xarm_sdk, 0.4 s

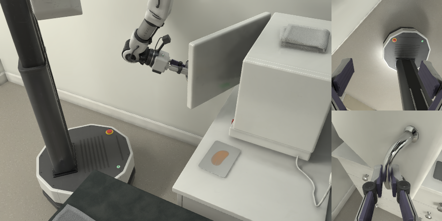R 468 -432 996, 87 -33 -36, -35 -94 1, 12. L 447 248 1086, 0 0 -100, 0 -100 0, 96. Camera 92 -1403 1642, 22 75 -63, 95 -30 -2
right.set_servo_cartesian([468.2, -431.9, 995.8, 177.8, -68.7, -18.3])
right.set_gripper_position(105)
left.set_servo_cartesian([446.5, 248.2, 1085.9, 179.9, 0.0, 0.0])
left.set_gripper_position(850)

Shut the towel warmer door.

right.set_servo_cartesian([506.6, -523.3, 994.5, 180.3, -68.0, -25.7])
right.set_gripper_position(0)
left.set_servo_cartesian([446.9, 247.5, 1086.0, 180.0, 0.0, 0.0])
